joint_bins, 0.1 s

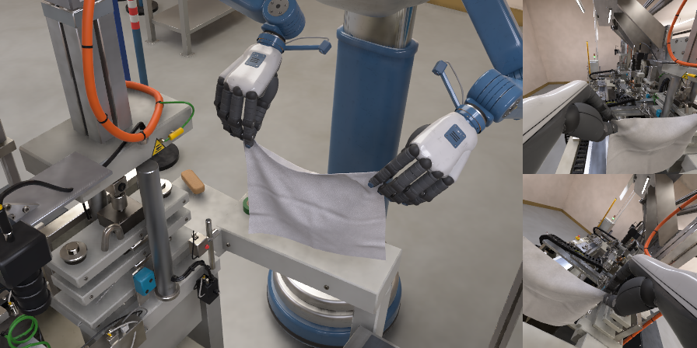R joints 88 10 -97 93 35 -76 88, 811 163 332, 25 2 -97, 96 9 25, 0, tips 22 68 174, 31 82 180, 6 66 176, -18 70 173, -39 73 155. L joints 13 43 9 102 64 -58 23, 783 473 335, 34 -55 -76, -94 -23 -26, 0, tips 22 -60 177, 29 -77 180, 5 -70 178, -18 -70 173, -39 -73 155. Torso joints 880. Camera 1650 828 1087, -62 -47 -63, -60 80 -1

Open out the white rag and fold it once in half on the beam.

128 128 128 128 128 128 128 0 128 128 128 128 128 128 128 128 128 128 128 128 128 128 128 128 128 128 128 128 128 128 0 128 128 128 128 128 128 128 128 128 128 128 128 128 128 128 128
